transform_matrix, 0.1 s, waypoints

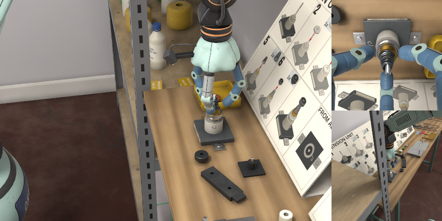R 458 -44 82, 0 0 -100, 51 86 1, 35, tips 0 -26 146, 22 13 146, -21 12 146. Camera 222 -965 703, 12 82 -56, 99 -16 -3
matrix: -0.863 0.505 0.005 0.458 0.505 0.863 0.004 -0.044 -0.002 0.006 -1.000 0.082; gripper: 0.035; thumb: 0.000 -0.026 0.146; index: 0.022 0.013 0.146; middle: -0.021 0.012 0.146

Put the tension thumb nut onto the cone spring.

matrix: -0.863 0.505 0.001 0.458 0.505 0.863 0.003 -0.044 0.001 0.003 -1.000 0.081; gripper: 0.041; thumb: 0.000 -0.028 0.146; index: 0.024 0.014 0.146; middle: -0.024 0.014 0.146
